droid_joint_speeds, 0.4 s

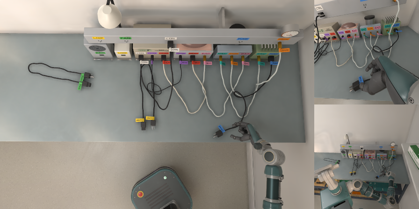R joints -56 35 63 99 97 -53 13, 238 -559 934, 42 54 -73, 67 -73 -15, 24, tips 15 20 125, 15 74 126, 6 43 74, -10 40 66, -21 39 59. Torso joints 761. Base. Camera 420 -220 2125, 11 -8 -99, -54 -84 0

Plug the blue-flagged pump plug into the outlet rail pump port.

[0.26, 0.32, -0.08, -0.50, 0.22, -0.61, -0.64, 0.75, 0.000, 0.000, 0.000, 0.000, 0.000, 0.000, 0.000, 0.000, 0.000, 0.000, 0.000, 0.000, 0.000, 0.000, 0.000, -0.002, 0.000, 0.000, 0.000]
